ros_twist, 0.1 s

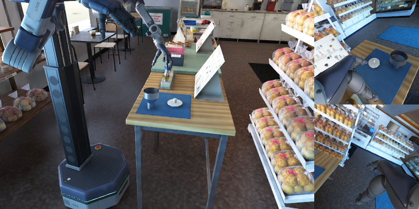R 492 -359 1323, 17 21 -96, 98 8 19, 96, tips 15 -12 123, 21 106 124, 4 106 125, -13 107 122, -28 104 102. L 441 246 1018, -10 -35 -93, -96 28 0, 96, tips 15 13 123, 24 -102 126, 7 -106 125, -10 -40 66, -22 -39 60. Base. Camera 849 -998 1460, -28 83 -48, 94 34 2

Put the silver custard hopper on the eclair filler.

right_twist: {linear: {x: 0.000, y: 0.000, z: 0.000}, angular: {x: 0.00, y: 0.00, z: 0.00}}
right_gripper: {position: 0.096}
right_thumb: {thumb_x: 0.000, thumb_y: 0.000, thumb_z: 0.000}
right_index: {index_x: 0.000, index_y: 0.000, index_z: 0.000}
right_middle: {middle_x: 0.000, middle_y: 0.000, middle_z: 0.000}
right_ring: {ring_x: 0.000, ring_y: 0.000, ring_z: 0.000}
right_little: {little_x: 0.000, little_y: 0.000, little_z: 0.000}
left_twist: {linear: {x: 0.015, y: -0.234, z: -0.042}, angular: {x: -0.25, y: 0.05, z: 0.13}}
left_gripper: {position: 0.096}
left_thumb: {thumb_x: 0.000, thumb_y: 0.000, thumb_z: 0.000}
left_index: {index_x: 0.000, index_y: 0.000, index_z: 0.000}
left_middle: {middle_x: 0.000, middle_y: 0.000, middle_z: 0.000}
left_ring: {ring_x: 0.000, ring_y: 0.000, ring_z: 0.000}
left_little: {little_x: 0.000, little_y: 0.000, little_z: 0.000}
cmd_vel: {linear: {x: 0.000, y: 0.000}, angular: {z: 0.00}}
